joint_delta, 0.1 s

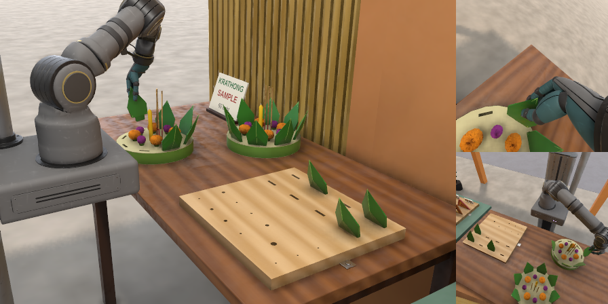R joints -17 58 53 72 -30 61 -23, 349 401 113, -17 -36 -91, -3 93 -36, 3, tips 13 29 104, 18 44 105, 3 46 105. Torso joints 558. Base. Camera -149 -1013 507, 48 80 -36, 86 -51 0

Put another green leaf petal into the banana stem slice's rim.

R498501500497500501500497t501508497i499495498m501497498 B500500500
